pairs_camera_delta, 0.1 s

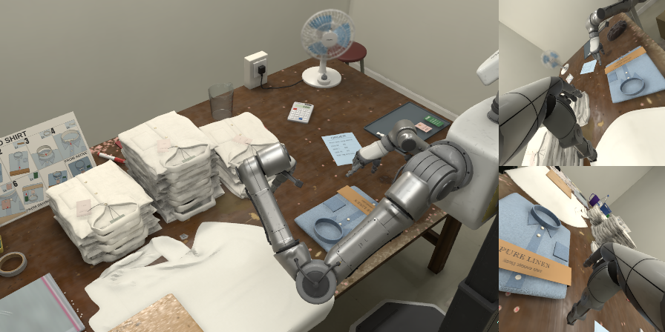R 432 28 1905, -16 63 76, -96 8 -27, 67, tips 9 -7 134, 16 107 136, 7 47 80, -11 44 72. L 92 56 1513, -20 64 74, -48 59 -64, 104, tips 9 10 133, 25 -112 135, 6 -113 135, -11 -113 131. Base. Camera 1373, 0 -76 -65

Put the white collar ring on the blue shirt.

R: position x=+19 y=-38 z=+49 rotation rx=-4.0 ry=+8.2 rz=+5.0 grip=-1 thumb thumb_x=+0 thumb_y=+0 thumb_z=+0 index index_x=+0 index_y=+2 index_z=+0 middle middle_x=+0 middle_y=+0 middle_z=+0 ring ring_x=+0 ring_y=+0 ring_z=-1 | L: position x=+0 y=+0 z=+0 thumb thumb_x=+0 thumb_y=+0 thumb_z=+0 index index_x=+0 index_y=+0 index_z=+0 middle middle_x=+0 middle_y=+0 middle_z=+0 ring ring_x=+0 ring_y=+0 ring_z=+0 | base forward=+0 left=+0 turn_left=+0.0
